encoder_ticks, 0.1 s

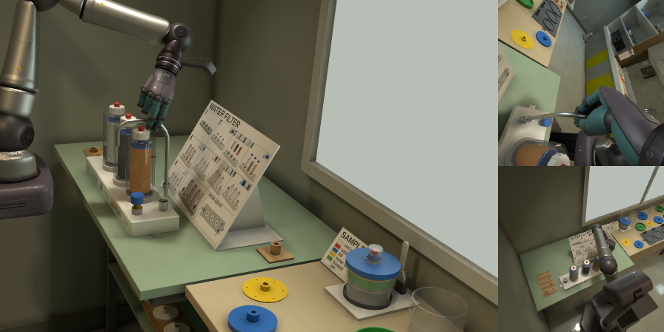R joints -43 22 -62 95 -18 93 90, 379 -126 276, -29 10 -95, -40 -92 3, 0, tips 15 41 124, 24 49 125, 6 49 125, -10 43 56, -22 42 51. Torso joints 626. Base. Camera -117 -1527 744, 45 82 -35, 89 -45 8
1559,2299,1347,3128,1845,3109,3071,0,15,41,124,24,49,125,6,49,125,-10,43,56,-22,42,51,626,0,0,2048

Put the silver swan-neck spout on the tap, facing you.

1551,2291,1348,3136,1834,3100,3067,0,16,49,121,22,44,124,5,45,123,-11,42,56,-22,42,51,626,0,0,2048
